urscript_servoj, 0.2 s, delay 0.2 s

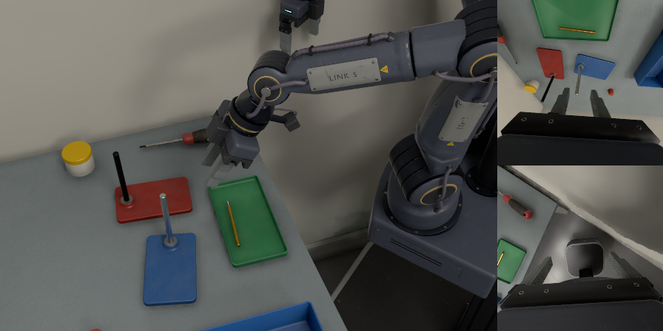R joints -39 35 -2 77 -15 81 41, 445 22 210, 0 0 -100, 0 -100 0, 110. L joints 47 -12 20 111 -25 44 -150, 364 456 215, 36 31 -88, -73 68 -6, 40. Torso joints 432. Camera -109 1005 975, 40 -57 -72, -82 -57 -1
servoj([-0.6763, 0.6142, -0.0343, 1.3429, -0.2609, 1.4066, 0.7168]) # right
rq_move(0) # right
servoj([0.8274, -0.2130, 0.3456, 1.9406, -0.4450, 0.7712, -2.6229]) # left
rq_move(163) # left
set_torso([0.432])

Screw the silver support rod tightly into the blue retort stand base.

halt
